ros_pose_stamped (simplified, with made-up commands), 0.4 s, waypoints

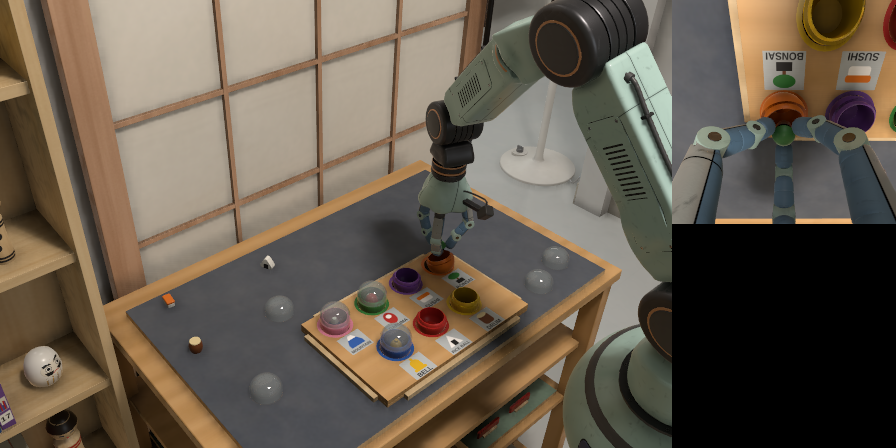R -72 -469 82, 0 0 -100, 87 -48 0, 20, tips 0 -18 147, 15 9 147, -15 9 147. Base. Camera 727 209 861, -51 -63 -58, -78 63 0
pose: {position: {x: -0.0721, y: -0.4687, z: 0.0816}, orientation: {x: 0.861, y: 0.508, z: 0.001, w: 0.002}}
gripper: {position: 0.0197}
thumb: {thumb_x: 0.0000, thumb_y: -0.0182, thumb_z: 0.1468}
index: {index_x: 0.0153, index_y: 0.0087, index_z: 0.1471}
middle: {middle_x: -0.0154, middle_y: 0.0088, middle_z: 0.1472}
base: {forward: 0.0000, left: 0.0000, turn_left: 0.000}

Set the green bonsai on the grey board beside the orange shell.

pose: {position: {x: -0.0741, y: -0.5390, z: 0.0835}, orientation: {x: 0.927, y: 0.375, z: -0.003, w: 0.000}}
gripper: {position: 0.0046}
thumb: {thumb_x: 0.0000, thumb_y: -0.0161, thumb_z: 0.1459}
index: {index_x: 0.0114, index_y: 0.0064, index_z: 0.1461}
middle: {middle_x: -0.0118, middle_y: 0.0071, middle_z: 0.1456}
